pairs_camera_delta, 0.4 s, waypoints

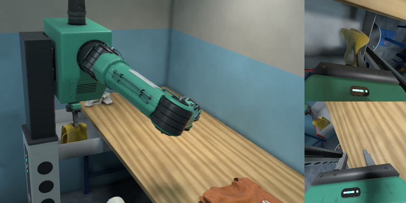R 76 133 1532, -34 49 80, 94 19 29, 50. L -425 127 1932, 5 99 16, 46 12 -88, 9. Base. Camera 1696, 6 -93 -37

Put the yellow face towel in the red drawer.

R: position x=+0 y=+0 z=+0 | L: position x=+9 y=+23 z=-10 rotation rx=-0.6 ry=+0.1 rz=-0.3 grip=-3 | base forward=+0 left=+0 turn_left=+0.0
